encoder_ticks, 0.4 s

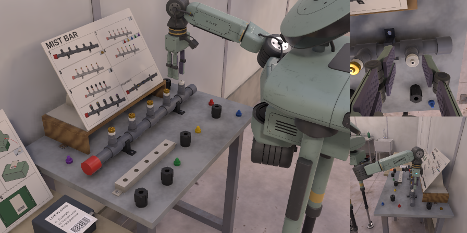R joints 72 111 -74 83 -70 107 -158, 697 -239 143, 0 0 -100, -9 -100 0, 38. Torso joints 577. Base. Camera -50 914 798, 47 -71 -53, -84 -55 0
2867,3306,1202,2992,1246,3266,253,38,577,0,0,2048

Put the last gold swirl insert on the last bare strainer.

2868,3306,1203,2992,1246,3266,253,38,577,11,-66,2048
